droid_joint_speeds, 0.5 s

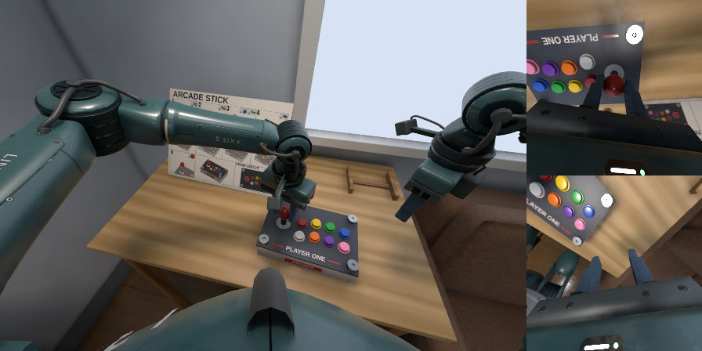R joints 114 70 -106 126 -80 90 16, 355 -279 201, 1 0 -100, 64 -77 0, 45. L joints 95 7 -103 93 -85 76 -129, 406 -44 105, -1 -1 -100, 55 84 -2, 33. Torso joints 361. Base. Camera 112 2 513, 72 2 -69, 3 -100 0

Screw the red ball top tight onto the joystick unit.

[0.00, 0.00, 0.00, 0.00, 0.00, 0.00, 0.00, 0.59, 0.00, 0.00, 0.01, 0.00, 0.00, 0.01, -0.07, 0.75, 0.000, 0.000, 0.000, 0.000]
